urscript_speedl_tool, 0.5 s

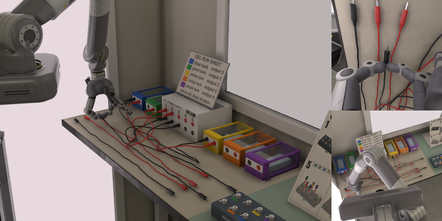R -271 775 1909, 4 100 3, 82 -5 58, 0, tips 0 -13 158, 30 115 165, 0 9 160, -30 112 167. Base. Camera 1590, -1 36 93, 100 1 0

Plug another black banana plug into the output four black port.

speedl(in_tool([0.002, 0.000, -0.002, 0.00, 0.00, 0.00]), a=5)
rq_move(255)
set_thumb([0.000, 0.005, -0.002])
set_index([0.000, -0.022, 0.014])
set_middle([0.000, -0.006, -0.004])
set_ring([0.000, -0.011, 0.010])
set_base([0.000, 0.000, 0.000])
